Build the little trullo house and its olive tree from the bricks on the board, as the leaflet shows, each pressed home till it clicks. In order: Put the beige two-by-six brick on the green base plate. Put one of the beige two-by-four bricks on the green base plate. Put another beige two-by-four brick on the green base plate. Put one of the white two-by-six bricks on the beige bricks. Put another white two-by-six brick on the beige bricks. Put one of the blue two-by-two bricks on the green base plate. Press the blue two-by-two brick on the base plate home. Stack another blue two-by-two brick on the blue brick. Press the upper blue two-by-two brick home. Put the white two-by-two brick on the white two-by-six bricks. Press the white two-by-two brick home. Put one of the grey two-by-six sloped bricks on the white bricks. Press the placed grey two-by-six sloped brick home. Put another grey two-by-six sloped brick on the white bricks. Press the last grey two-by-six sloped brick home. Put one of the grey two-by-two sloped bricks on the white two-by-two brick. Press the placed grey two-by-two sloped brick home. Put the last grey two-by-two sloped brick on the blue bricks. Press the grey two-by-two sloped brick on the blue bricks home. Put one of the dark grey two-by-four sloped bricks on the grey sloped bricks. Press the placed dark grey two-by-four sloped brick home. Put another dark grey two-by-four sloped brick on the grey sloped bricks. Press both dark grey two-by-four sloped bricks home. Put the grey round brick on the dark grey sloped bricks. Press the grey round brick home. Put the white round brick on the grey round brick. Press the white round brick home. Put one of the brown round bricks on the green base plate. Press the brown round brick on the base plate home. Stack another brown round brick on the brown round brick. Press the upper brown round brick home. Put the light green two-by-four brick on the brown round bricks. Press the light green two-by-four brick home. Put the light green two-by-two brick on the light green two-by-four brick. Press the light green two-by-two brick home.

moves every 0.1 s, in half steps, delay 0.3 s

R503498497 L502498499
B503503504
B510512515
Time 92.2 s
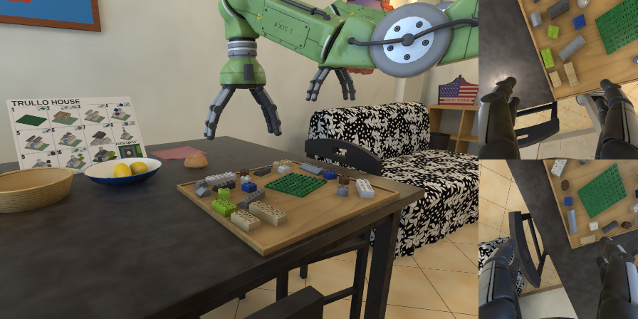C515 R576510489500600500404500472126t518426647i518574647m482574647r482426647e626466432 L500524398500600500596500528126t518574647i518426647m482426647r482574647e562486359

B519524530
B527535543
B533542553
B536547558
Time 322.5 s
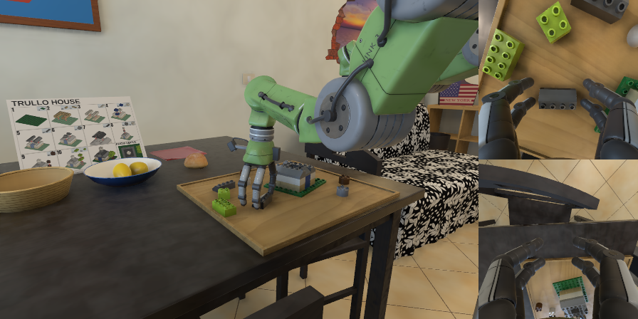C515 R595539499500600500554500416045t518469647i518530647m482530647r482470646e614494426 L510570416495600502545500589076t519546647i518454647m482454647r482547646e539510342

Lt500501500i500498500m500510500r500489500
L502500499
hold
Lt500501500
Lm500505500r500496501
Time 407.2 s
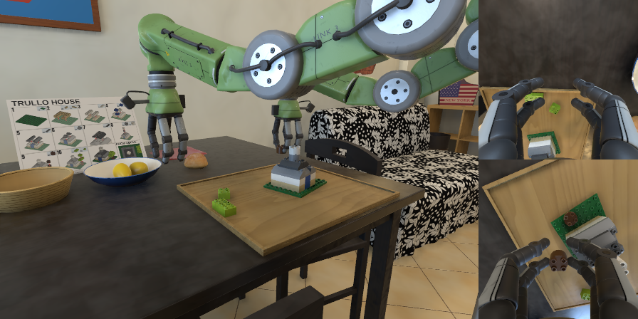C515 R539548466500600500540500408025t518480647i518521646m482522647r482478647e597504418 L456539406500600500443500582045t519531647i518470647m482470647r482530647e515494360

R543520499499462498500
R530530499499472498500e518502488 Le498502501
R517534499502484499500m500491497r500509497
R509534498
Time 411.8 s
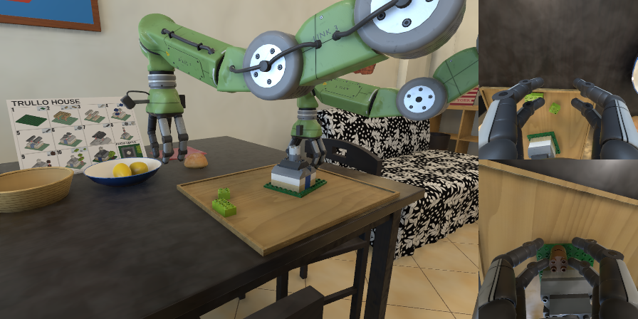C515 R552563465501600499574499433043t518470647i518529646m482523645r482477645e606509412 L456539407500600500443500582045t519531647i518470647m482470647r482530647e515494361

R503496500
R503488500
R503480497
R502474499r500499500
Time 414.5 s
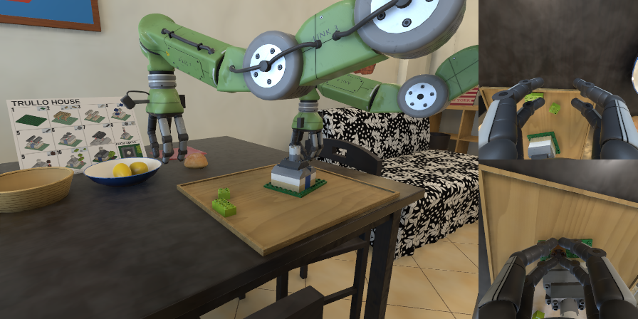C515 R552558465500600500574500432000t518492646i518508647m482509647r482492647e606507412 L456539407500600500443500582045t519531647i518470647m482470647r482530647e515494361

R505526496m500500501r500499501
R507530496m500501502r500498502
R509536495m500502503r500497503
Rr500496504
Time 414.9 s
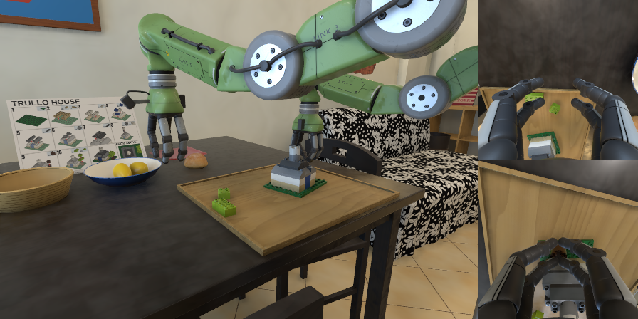C515 R552559465498600500574501433000t518492646i518508647m482507646r482493646e607508412 L456539406500600500443500582045t519531647i518470647m482470647r482530647e515494361

Rm500505504r500496504
R508526494499500493500
R506518495
R505508496
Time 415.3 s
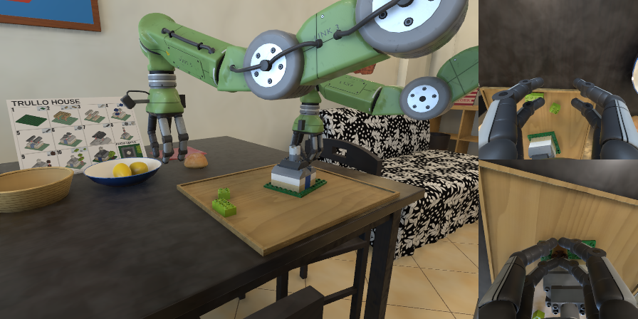C515 R552559466496600500574503433000t518492646i518508647m482506645r482494645e607508412 L456539406500600500443500582045t519531647i518470647m482470647r482530647e515494361

R505498496
R505484496m500503500r500497501
R505470496m500504499r500497500
R502462499m500502498r500500499
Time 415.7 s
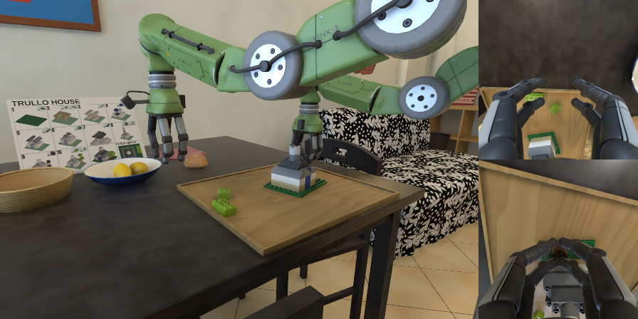C515 R552559466498600500574501433000t518492646i518508647m482506647r482494646e607508412 L456539407500600500443500582045t519531647i518470647m482470647r482530647e515494361

R502466499m500500499
R502478499m500499500r500501500
R503488500
R503494500
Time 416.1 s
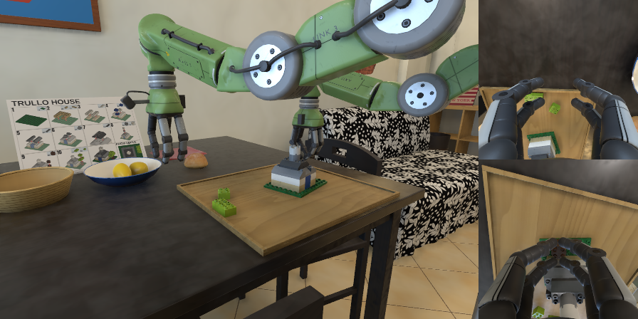C515 R552554466499600500574501433000t518492646i518508647m482509646r482491647e606506412 L456539407500600500443500582045t519531647i518470647m482470647r482530647e515494361

hold
R502498499
hold
hold
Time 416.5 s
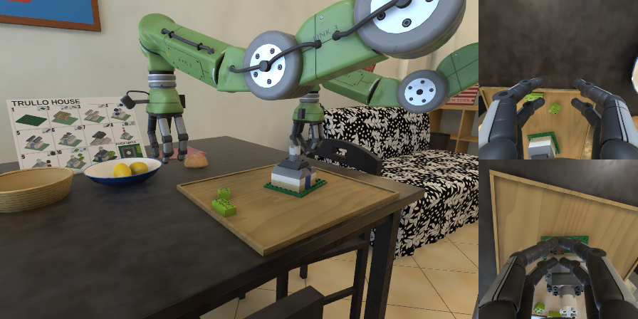C515 R552551466500600500574500433000t518492646i518508647m482509646r482492647e606505412 L456539407500600500443500582045t519531647i518470647m482470647r482530647e515494361

hold
R502488499t500494500i500506500m500506500r500494500 L512504511498500501500t500505500i500495500m500494500r500505500
R504474502t500488500i500512500m500511500r500489500 L524510527498500504500t500511500i500489500m500489500r500511500
R514462511500502500500t500484500i500517500m500516500r500484500 L540514542496500508500t500515500i500485500m500485500r500515500
R527456524500506500500t500483500i500518500m500518500r500482500 L557520551493502511500m500488500
R547462542500510500500t500488500i500513500 L575524550490502513500
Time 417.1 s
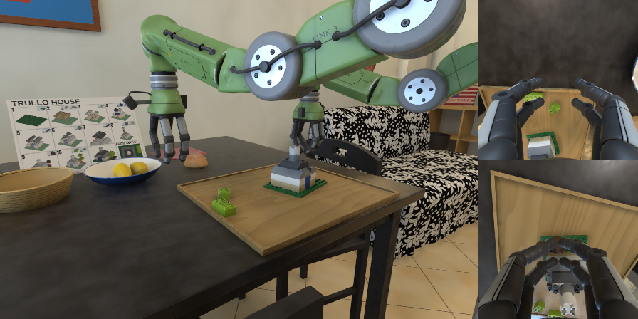C515 R552548466500600500574501433009t518487646i518512647m482512646r482488647e606503413 L458540409499600499443500582053t519535647i518466647m482465647r482534647e516495361

R564474556500512500500 L588528534490502516500r500503500
R576484564500514500500 L586532479490502516500
R581492568500514500500 L576536425490504513500i500499500
R586496567502514499500 L559540411493502511500
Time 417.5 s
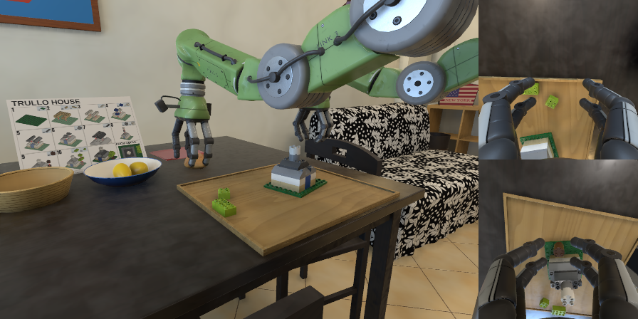C515 R561541474499600500570501428043t518470646i518529647m482529646r482471647e607499415 L472545419489599493444500583076t519546647i518455647m482454647r482546647e524499362

R589500564502514499500 L539544427494502508500
R584500558502514499500 L521542457
R577500553502514499500 L508534481
R562498545500510497500 L501524494
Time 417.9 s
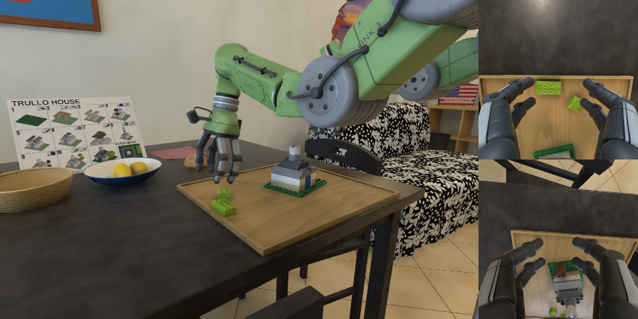C515 R577540486499600500563501422045t518470646i518530647m482530646r482470647e609498419 L484552405480597489446499584076t519546647i518454647m482454647r482546647e535503349

R549496532500508497500 L500516497
R534494519 L502510499
R520494509 L502506496
R508494504500502500500 L500502497
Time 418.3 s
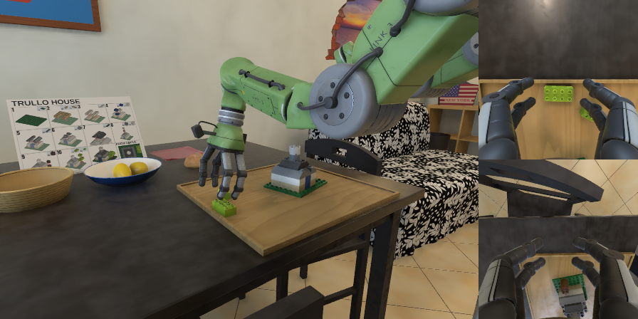C515 R591540497499600500556500417045t518470646i518530647m482530646r482470647e613497425 L485558401480597487446500584076t519546647i518454647m482454647r482546647e538506344

R503498500
L500500500
hold
hold
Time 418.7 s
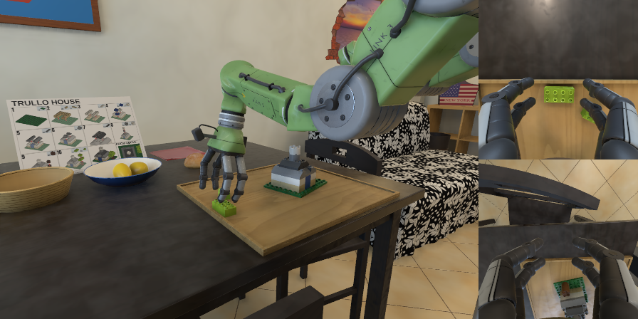C515 R595539499499600500554500416045t518470646i518530647m482530646r482470647e614496427 L485560401480597487446500584076t519546647i518454647m482454647r482546647e538507344

hold
hold
L500500497
R499498498
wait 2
R500498497
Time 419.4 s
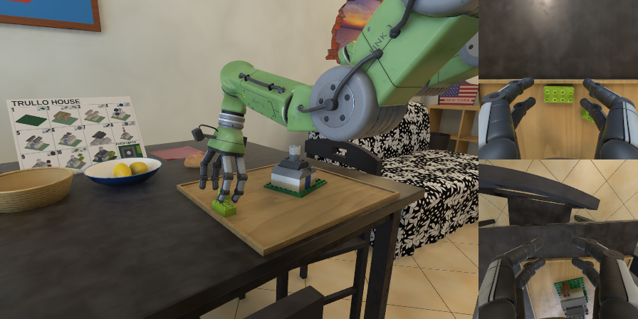C515 R595539499500600500554500416045t518470646i518530647m482530646r482470647e614496427 L485560401480597487446500584076t519546647i518454647m482454647r482546647e538507344

hold
L499500498
L497508500501500502500
L497516500
L499524498
L500526500500498500500
L502526499
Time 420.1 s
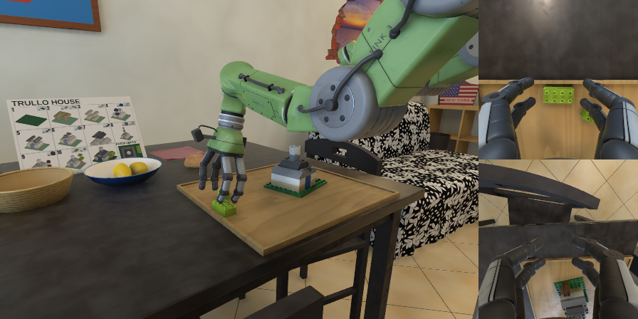C515 R595539499500600500554500416045t518470646i518530647m482530646r482470647e614496427 L485561401480597487446500584076t519546647i518454647m482454647r482546647e538508344

L502520499
L502516496
L500510497
L500506497
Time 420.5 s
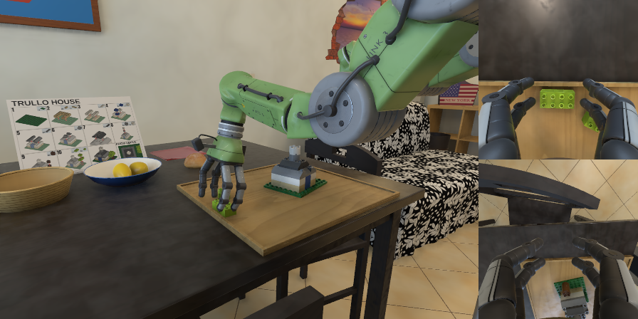C515 R595539499500600500554500416045t518470646i518530647m482530646r482470647e614496427 L485566402480597487445500584076t519546647i518454647m482454647r482546647e538509344

L500504500
hold
hold
L500498497
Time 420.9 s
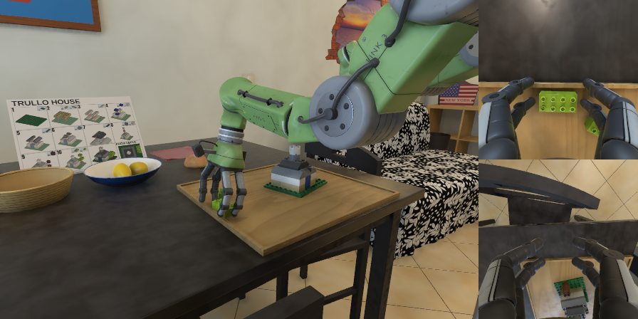C515 R595539499500600500554500416045t518470646i518530647m482530646r482470647e614496427 L485569401480597487445500584076t519546647i518454647m482454647r482546647e538510344

hold
Lt500498500i500503500m500503500r500497500
Lt500492500i500505500m500505500r500495500
Lt500495500
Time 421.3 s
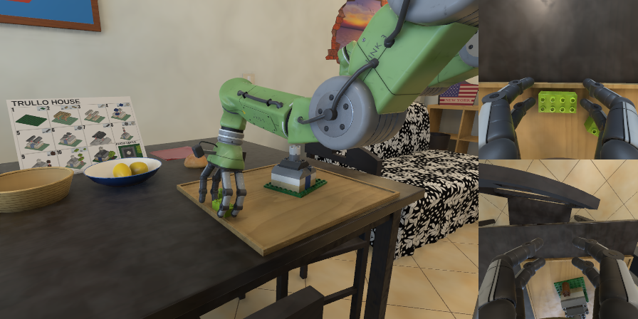C515 R595539499500600500554500416045t518470646i518530647m482530646r482470647e614496427 L485569401480597487445500584076t519546647i518454647m482454647r482546647e538510344

Lt500496500i500505500m500505500r500495500
Lt500496500i500505500m500505500r500495500
Li500505500m500505500r500495500
Lt500491498i500513498m500513498r500487498
Lt500479495i500530492m500530492r500470492
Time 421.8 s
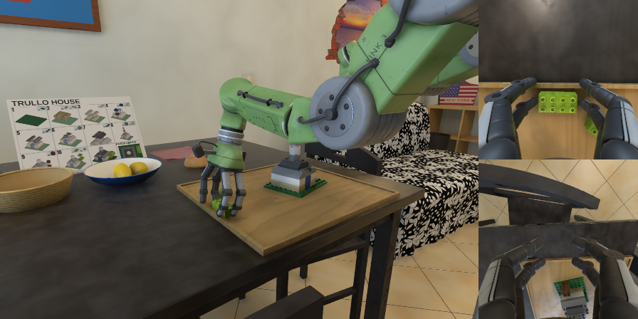C515 R595539499500600500554500416045t518470646i518530647m482530646r482470647e614496427 L485569401480597487445500584065t519540647i518459647m482459647r482541647e538510344

Lt500501500i500499500m500502500r500498500
Li500491502
hold
Lm500503500
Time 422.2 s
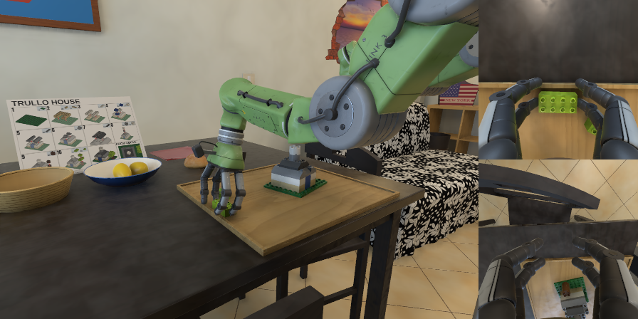C515 R595539499500600500554500416045t518470646i518530647m482530646r482470647e614496427 L485569401480597487445500584042t519530645i518472645m482463646r482537646e538510344

Lt500501500r500497500
Lm500504500
L502498499r500496500
L502488499m500504500
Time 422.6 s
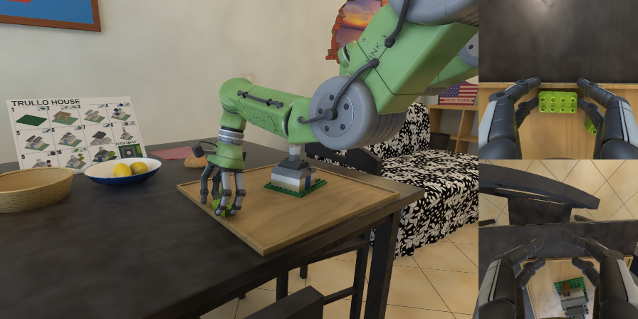C515 R595539499500600500554500416045t518470646i518530647m482530646r482470647e614496427 L485569401480597487445500584057t519537647i518464647m482461647r482538647e538510344

L501476502m500505500
L505458512r500495499
L512442524
L527430533500498500500r500494499
L539426535500494500500m500506499
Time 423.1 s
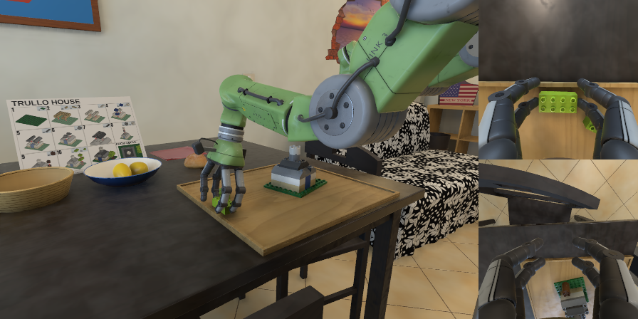C515 R595539499500600500554500416045t518470646i518530647m482530646r482470647e614496427 L485567402480597487445500584057t519537647i518463647m482462647r482538647e538509344

L551430543500494500500
L559436553500492500500r500494499
L564446566499492498500m500506499
L569452578499492498500m500507499r500493499
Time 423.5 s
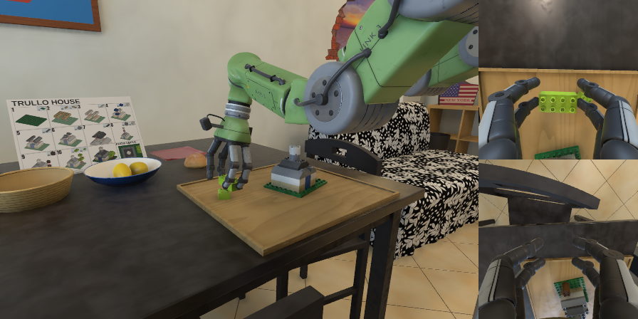C515 R595539499500600500554500416045t518470646i518530647m482530646r482470647e614496427 L490553408479597487444499583057t519537647i518463647m482462647r482538647e536505348

L571458587499492498500
L573462590502490499500
L574468587502490499500
L576472580502492499500m500508499r500492500
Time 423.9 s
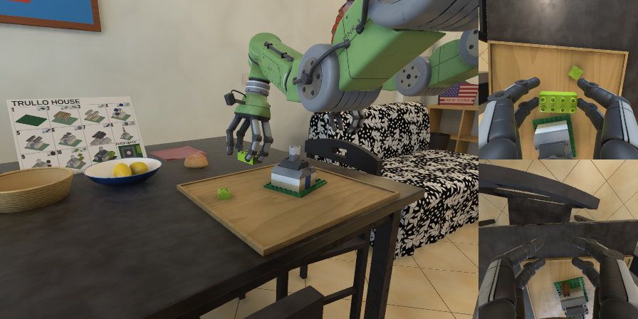C515 R595539499500600500554500416045t518470646i518530647m482530646r482470647e614496427 L503541421480597485440499580057t519537647i518463647m482462647r482538646e535498358

L574478569502492499500
L574482559502490499500
L573488551502490499500r500492499
L572494547502492499500m500509499r500491499
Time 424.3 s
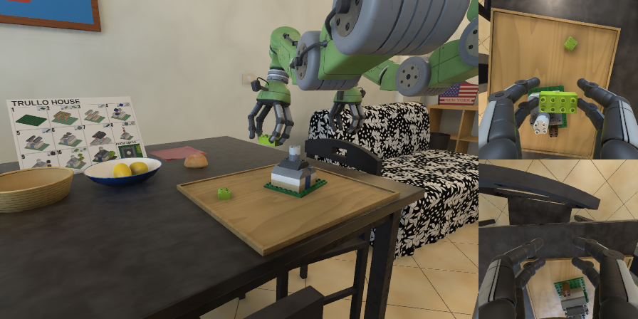C515 R595539500500600500554500416045t518470646i518530647m482530646r482470647e614496427 L521534442481597483434500575057t519537647i518463647m482462647r482538647e538489378

L565502542502492499500
L558508536503492497500
L544518529503494497500r500491498
L532528523m500510499
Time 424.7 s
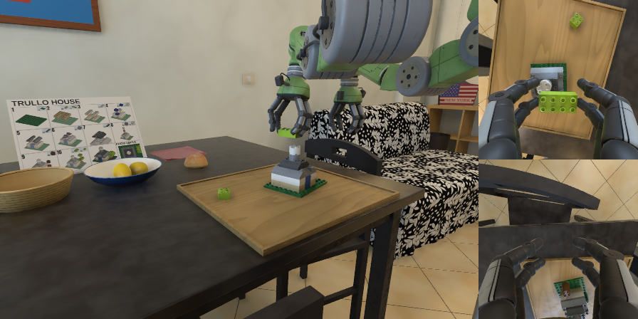C515 R595539499500600500554500416045t518470646i518530647m482530646r482470647e614496427 L535532452482597482429500571057t519537647i518463647m482462647r482538647e542486387

L516544513502498499500
L504556502r500490499
L497562497r500490499
L496560495
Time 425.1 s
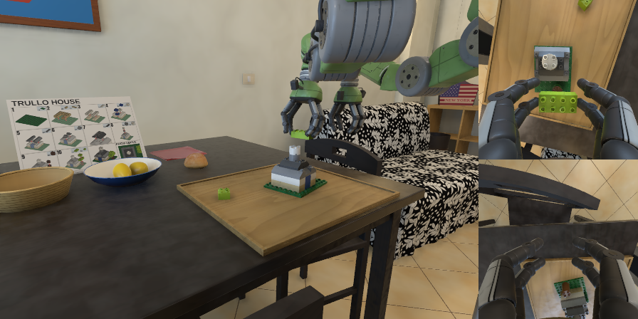C515 R595539500500600500554500416045t518470646i518530647m482530646r482470647e614496427 L546536459483597481426500568057t519537647i518463647m482462647r482538646e546489395

L497548497503500500500m500511499
L497538497
L499524498r500489499
L499516496m500511498
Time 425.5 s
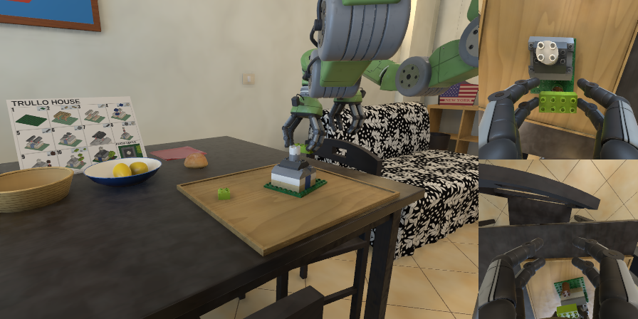C515 R595539499500600500554500416045t518470646i518530647m482530646r482470647e614496427 L546548459483597481426500567057t519537647i518463647m482462647r482538646e546496395

L499508496
L500506497
L499504498m500511498r500488498
hold
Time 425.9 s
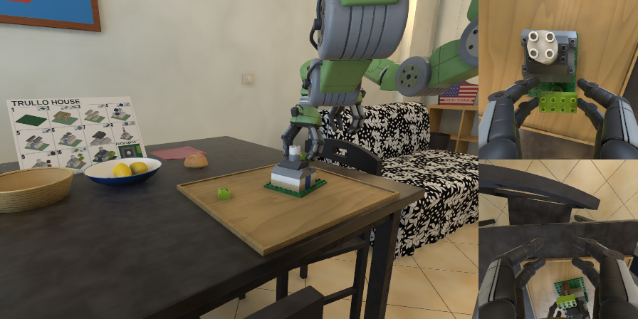C515 R595539500500600500554500416045t518470646i518530647m482530646r482470647e614496427 L546554459483597482426500567057t519537647i518463647m482463647r482538647e546499394

hold
L500498497m500512498
Lr500488498
Lr500487498
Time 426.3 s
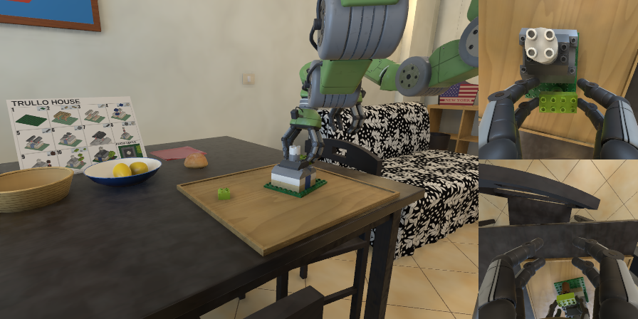C515 R595539500500600500554500416045t518470646i518530647m482530646r482470647e614496427 L546555459483597482426500567057t519537647i518463647m482463646r482538647e546500394

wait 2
L502504496
L503506495
L502506496m500513498
L500504497r500486498
L500504497
hold
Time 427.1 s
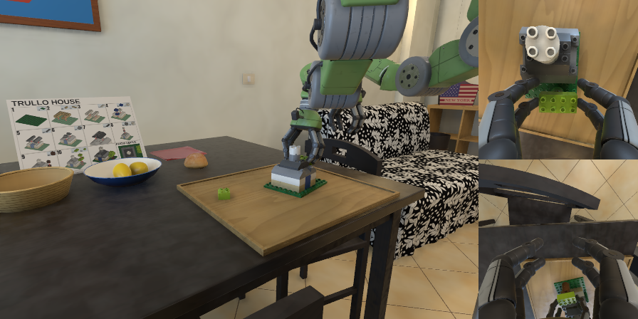C515 R595539500500600500554500416045t518470646i518530647m482530646r482470647e614496427 L546556459483597482426500567057t519537647i518463647m482463646r482538647e546501394

L499502498
hold
Lm500514498r500486498
L499502496r500486498
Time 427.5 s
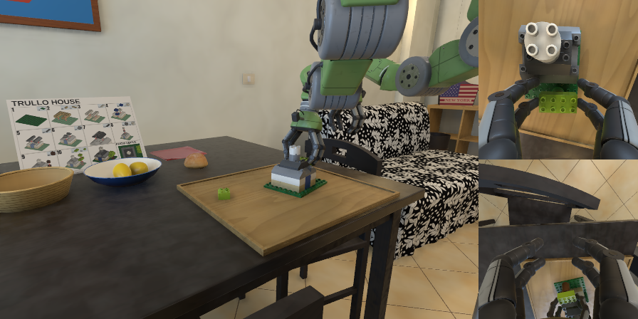C515 R595539499500600500554500416045t518470646i518530647m482530646r482470647e614496427 L546557459483597482426500567057t519537647i518463647m482463646r482537647e546501394

hold
Lr500485498
hold
hold
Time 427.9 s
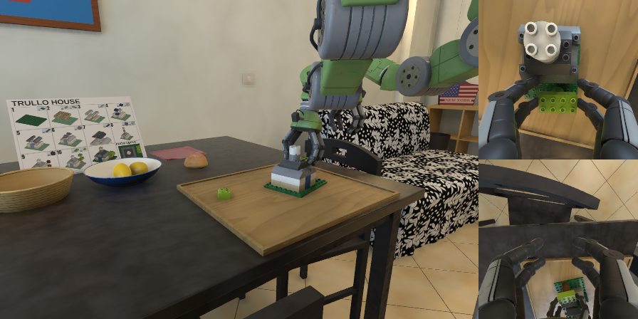C515 R595539499500600500554500416045t518470646i518530647m482530646r482470647e614496427 L546557459483597482426500567057t519537647i518463647m482463646r482537646e546501394

Lt500506500i500494500m500508499r500492499
L500500497t500509500i500491500m500504500r500496500
Lm500502500r500497500
Lm500501500r500499500
Lm500500501r500500499
Lm500499500r500501500
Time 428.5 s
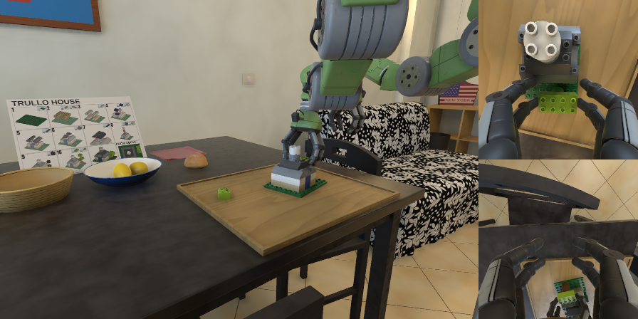C515 R595539499500600500554500416045t518470646i518530647m482530646r482470647e614496427 L546557459483597482426499567072t519544647i518456647m482462647r482538647e546501394

Lm500498500r500502500
Lm500497500r500503500
Lm500495500r500504500
Lm500495500r500505500
hold
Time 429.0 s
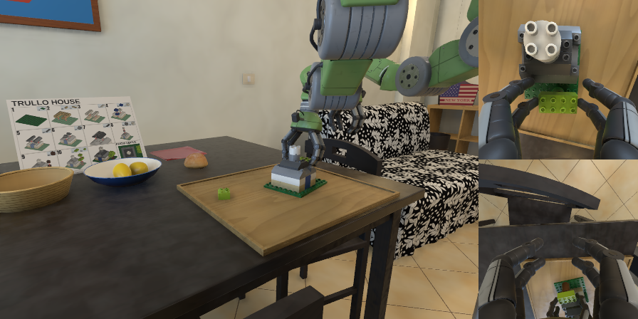C515 R595539500500600500554500416045t518470646i518530647m482530646r482470647e614496427 L546557459483597482426500567075t519546647i518455647m482460647r482540646e546501394

L499496498
hold
Lr500501500
L499492496
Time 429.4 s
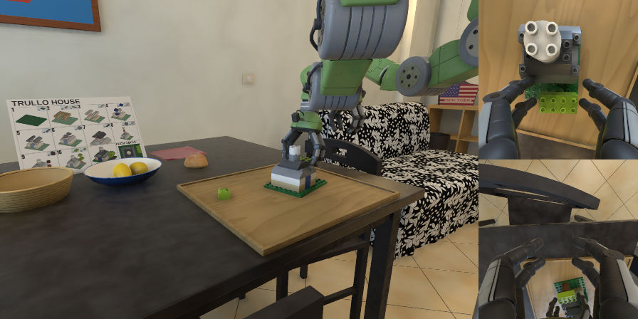C515 R595539499500600500554500416045t518470646i518530647m482530646r482470647e614496427 L546557459483597482426500567075t519546647i518455647m482455647r482544646e546501394

L499484496
L500476497502500499500
L500472497505500496500
L497478497509500492500
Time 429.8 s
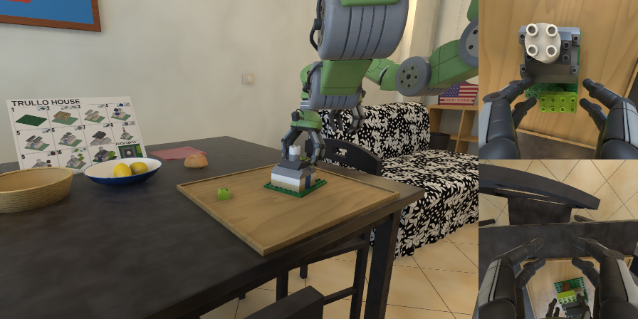C515 R595539500500600500554500416045t518470646i518530647m482530646r482470647e614496427 L546556459483597482426500567075t519546647i518455647m482455647r482545646e546501394

L496490495513500487500
L496500495516500485500
L498504494516500485500
L497502497514500486500
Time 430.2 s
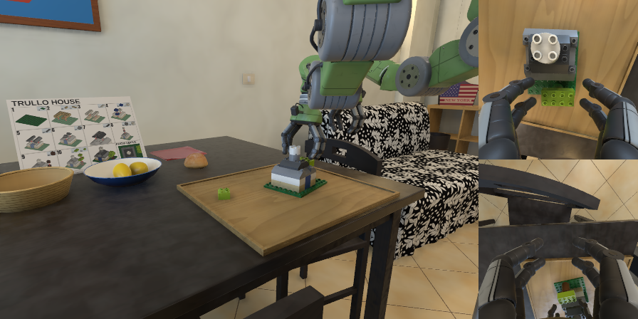C515 R595539500500600499554500416045t518470646i518530647m482530646r482470647e614496427 L546552459487598487426499567075t519546647i518455647m482455647r482545646e545501392

L497500497512500490500
L497500497508500494500
L500500497
hold
